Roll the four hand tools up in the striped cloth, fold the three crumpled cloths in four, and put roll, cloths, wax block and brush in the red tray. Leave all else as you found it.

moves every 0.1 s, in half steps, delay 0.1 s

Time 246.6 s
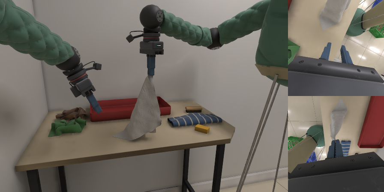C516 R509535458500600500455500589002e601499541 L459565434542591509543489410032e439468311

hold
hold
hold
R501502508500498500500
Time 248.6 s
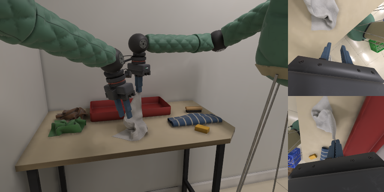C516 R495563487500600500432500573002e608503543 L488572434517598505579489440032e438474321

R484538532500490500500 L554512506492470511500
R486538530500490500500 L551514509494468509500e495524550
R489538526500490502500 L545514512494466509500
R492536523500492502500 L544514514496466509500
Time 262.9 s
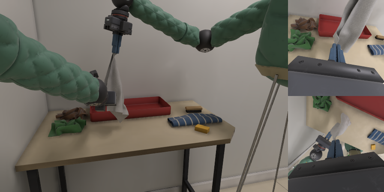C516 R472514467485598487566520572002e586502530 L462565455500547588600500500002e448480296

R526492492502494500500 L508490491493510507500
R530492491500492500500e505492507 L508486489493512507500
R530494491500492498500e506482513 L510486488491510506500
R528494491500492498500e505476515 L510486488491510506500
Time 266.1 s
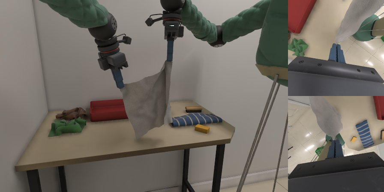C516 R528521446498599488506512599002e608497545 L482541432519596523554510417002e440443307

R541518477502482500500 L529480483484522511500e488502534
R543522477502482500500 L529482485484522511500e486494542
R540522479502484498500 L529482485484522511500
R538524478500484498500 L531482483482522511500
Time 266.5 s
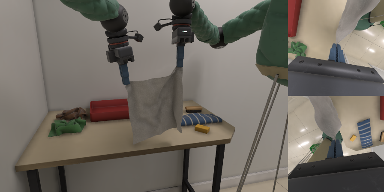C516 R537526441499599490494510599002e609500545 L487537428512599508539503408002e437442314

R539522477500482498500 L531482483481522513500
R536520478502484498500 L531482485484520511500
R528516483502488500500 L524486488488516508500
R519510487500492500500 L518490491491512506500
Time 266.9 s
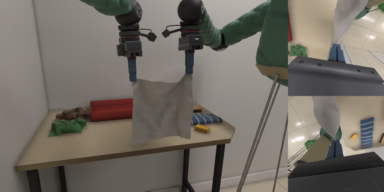C516 R544532436502600491482509598002e610502544 L494534425504600494524494403002e435438324

R512504492
L504496499
hold
hold
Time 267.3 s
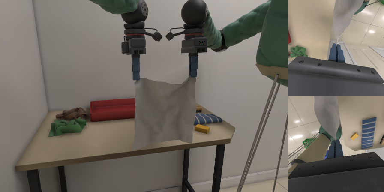C516 R546533435502600491479509597002e610503544 L495533424502600491521491403002e435437326

hold
hold
hold
hold
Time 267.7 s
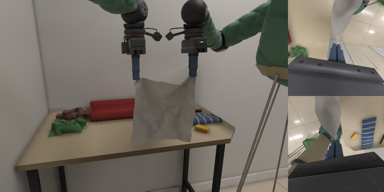C516 R546533435502600491479509597002e610503544 L495533424502600491521491403002e435437326

hold
hold
hold
hold
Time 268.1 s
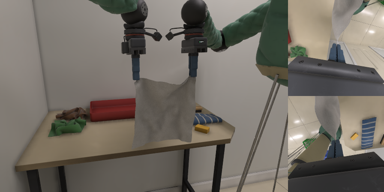C516 R546533435502600491479509597002e610503544 L495533424502600491521491403002e435437326

hold
hold
hold
hold
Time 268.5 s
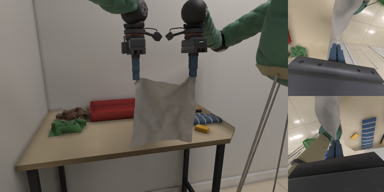C516 R546533435502600491479509597002e610503544 L495533424502600491521491403002e435437326

hold
hold
hold
hold
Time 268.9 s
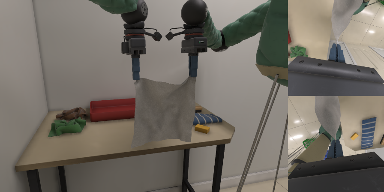C516 R546533435502600491479509597002e610503544 L495533424502600491521491403002e435437326

hold
hold
hold
hold
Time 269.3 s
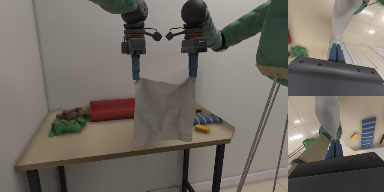C516 R546533435502600491479509597002e610503544 L495533424502600491521491403002e435437326

hold
hold
hold
hold
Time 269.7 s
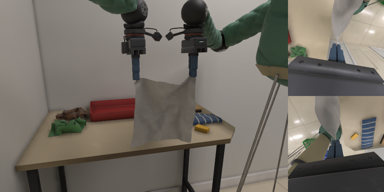C516 R546533435502600491479509597002e610503544 L495533424502600491521491403002e435437326

hold
hold
hold
hold
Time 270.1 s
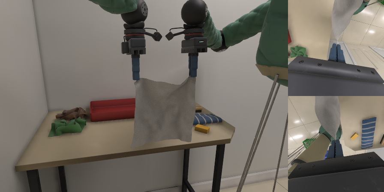C516 R546533435502600491479509597002e610503544 L495533424502600491521491403002e435437326

hold
hold
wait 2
R502500500 L504500499
R504510499 L503510496
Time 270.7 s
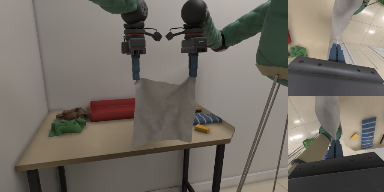C516 R546533435502600491479509597002e610503544 L495533424502600491521491403002e435437326

R505524495502500500500 L499524494502500500500
R506540491504500501500 L496540489
R508552489 L494550487502500500500e500546488
R508558489504498503500 L494556487504500501500
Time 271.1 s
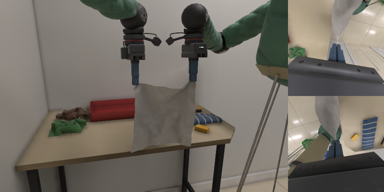C516 R546540434502600493480508598002e611507542 L494541423502600492521492403002e435443324

R508558489 L494558487
R510558492504500501500 L496558489504502503500
R507556495504500501500 L497556493504502503500
R504558499504500503500 L500558498504500501500
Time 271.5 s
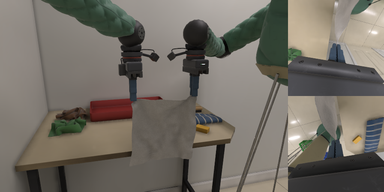C516 R547553432501600495479505598002e613514539 L492554420501600495520495402002e435450323

R502558502504500503500 L502558500506500501500
R502556502504500501500 L502556500e501544506
R504558503504500501500 L502556502504500501500
R500552510504500501500e510508500 L500550510504500501500
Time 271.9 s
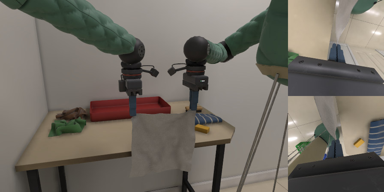C516 R547567432501600498479502598002e616519538 L492567420501600498521497402002e435458324

R498542522504500501500 L498542522504500501500
R496534536 L498534534
R496528542 L494526544
R494518546 L493518548
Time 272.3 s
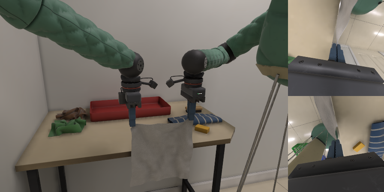C516 R546576438501600500479500598002e621518540 L491577426501600500521500402002e434462333

R491512547 L493512548
R491504547 L493504548
R491500549 L491498547
R491498549 L491496547e497498552
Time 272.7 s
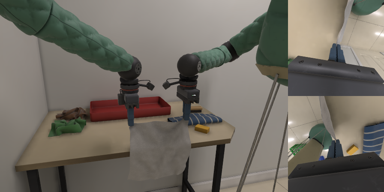C516 R544579449500600500479500598002e627515543 L488580437501600500521499402002e433464342

R493498548 L493496550
R493496550 L493496550
R493496548e515476517 L493498548
R495498540 L495498540
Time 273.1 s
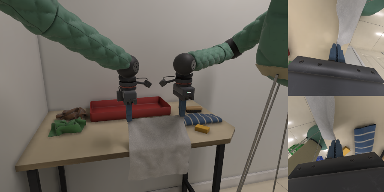C516 R541579460500600500479500598002e632511547 L486580448501600500521499402002e432464352

R495498526 L497496526
R500496512 L500496512
hold
hold
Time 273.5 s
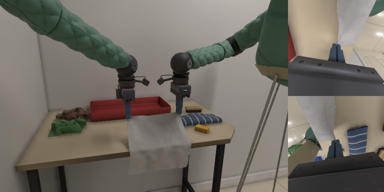C516 R540579465500600500479500598002e633509548 L485580453501600500521500402002e432464355

hold
hold
hold
R502500500
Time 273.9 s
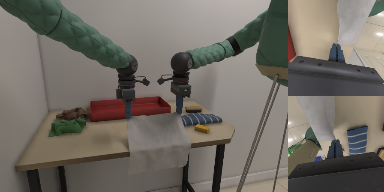C516 R540579465500600500479500598002e633509548 L485580453501600500521500402002e432464355

R502500500
hold
hold
hold
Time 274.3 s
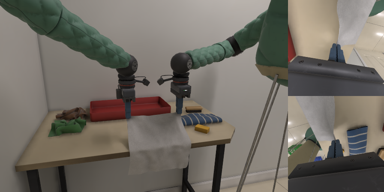C516 R540579465500600500479500598002e633509548 L485580453501600500521500402002e432464355

hold
hold
hold
hold
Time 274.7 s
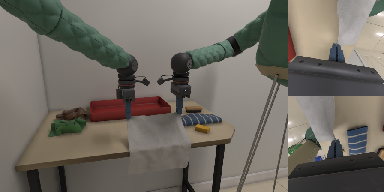C516 R540579465500600500479500598002e633509548 L485580453501600500521500402002e432464355

hold
hold
hold
hold
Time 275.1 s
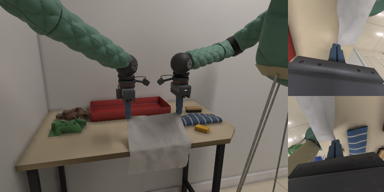C516 R540579465500600500479500598002e633509548 L485580453501600500521500402002e432464355

hold
hold
hold
hold
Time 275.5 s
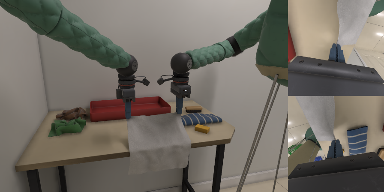C516 R540579465500600500479500598002e633509548 L485580453501600500521500402002e432464355

hold
hold
hold
hold
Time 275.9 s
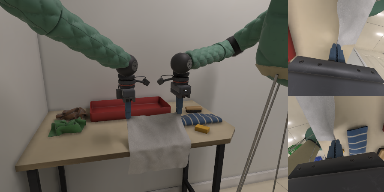C516 R540579465500600500479500598002e633509548 L485580453501600500521500402002e432464355

hold
R498494510 L496492509
R494488521 L492486521
R490480535 L486480534
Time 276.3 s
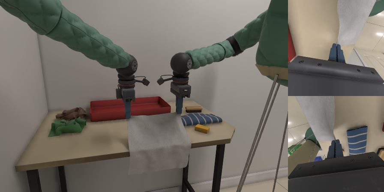C516 R540579466500600500479500598002e633508549 L484579454501600500521500402002e432464357

R488478543 L480478543e501488539
R486476544 L482476543
R489476541 L487476540
R494478535 L492478533
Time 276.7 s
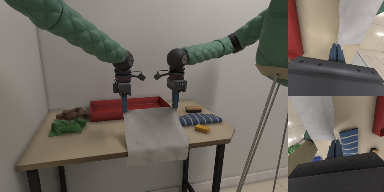C516 R536574475500600500479500598002e636504552 L480575463501600500521499402002e432461362

R497480530 L495478530
R498484522 L498482522
R499488516 L501486516
R501492508 L501492508
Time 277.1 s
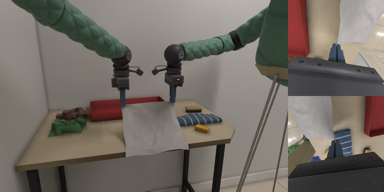C516 R535571482500600500479500598002e637501553 L478571469501600500521500402002e433460366

L502496502
hold
hold
hold
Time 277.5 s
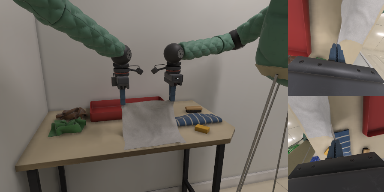C516 R535570482500600500479500598002e638500553 L478571470501600500521500402002e433460366

hold
L502498498
hold
L502496498
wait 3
R504500491502500502500 L502498490502500502500
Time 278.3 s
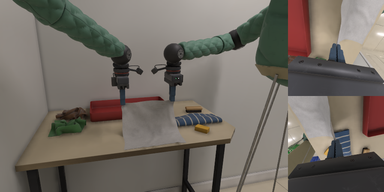C516 R535570482500600500479500598002e638501553 L478571470501600500521500402002e433460366

R504502480504500503500e484500497 L502500480504500503500
R504502468506500501500e475504493 L504502468506500501500
R505502460506500501500 L503504460506500501500
R508510457508500501500 L504510456508500501500
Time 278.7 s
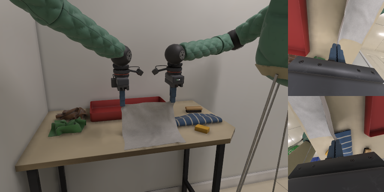C516 R535571477499600503479497598002e633502552 L478572465499600503521503402002e432460358

R508518455512500502500 L508516457510500502500
R510526455514498502500 L510524453514500502500
R512530455516498503500 L510530453515500505500e503520452
R512530455516500503500 L512532453515502505500e504520454
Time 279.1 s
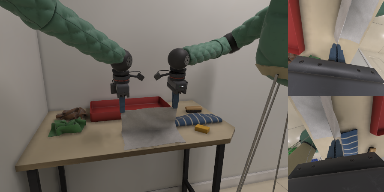C516 R537576467498599512479488597002e626507548 L479576455498599512521512403002e433463346

R512532453515500505500 L512532453516502503500e505522448
R512532455517500505500 L512532455518500503500e508524447
R512534457518500503500 L514534458516500503500
R511534461516500503500 L511532461516500503500
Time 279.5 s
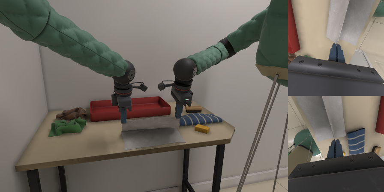C516 R539584457495597524480475595002e617514541 L481584445495597524520524405002e434468333

R511536463514500502500 L509534463515500505500
R511534463513500504500e463526469 L511534463515500505500
R510532465513500504500 L510532467514500502500
R509524473512500502500 L509526473512500502500
